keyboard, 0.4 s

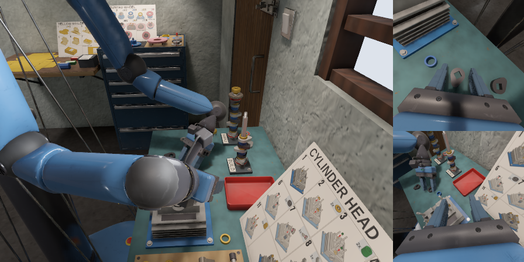R 17 390 400, 38 64 66, 87 0 -49, 50. L -50 569 650, -49 74 -45, -68 0 74, 52. Base. Camera 589, -1 54 84, 100 2 0

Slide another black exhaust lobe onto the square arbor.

L> x52
